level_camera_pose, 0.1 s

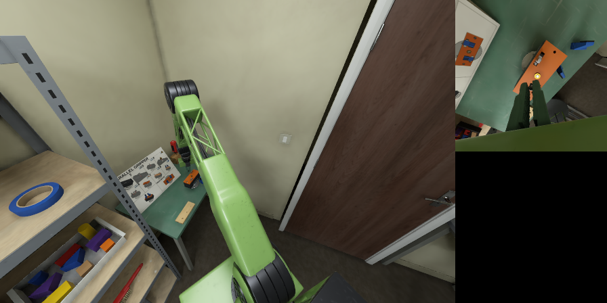R -304 854 845, -2 100 2, 90 1 43, 8. Base. Camera 1002, 0 61 79, 100 0 0
R424714461498600502590501543008 B500500500

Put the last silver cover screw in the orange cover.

R430718471499600501592500540000
